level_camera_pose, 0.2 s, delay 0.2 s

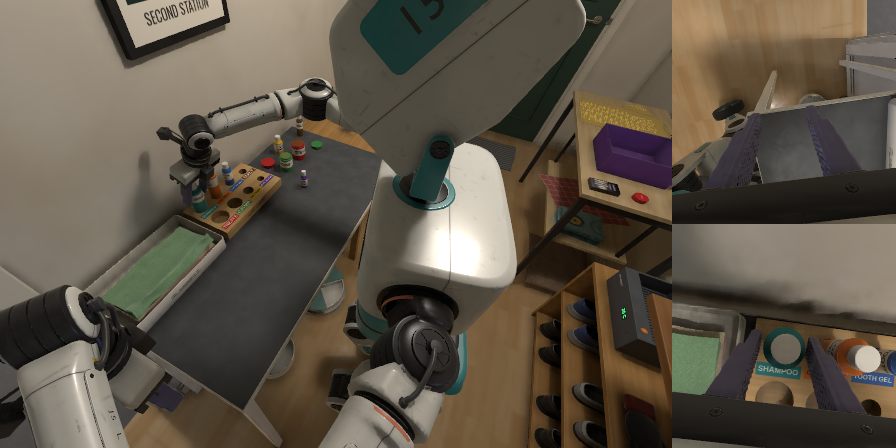R -385 636 653, -34 93 17, 45 0 89, 52. L -256 549 116, 0 100 0, -89 -1 45, 52. Base. Camera 728, 4 75 66, 100 -5 0
R404659413466593517545500589052 L436637279500600500411499545052 B500500500

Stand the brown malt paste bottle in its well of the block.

R406656412
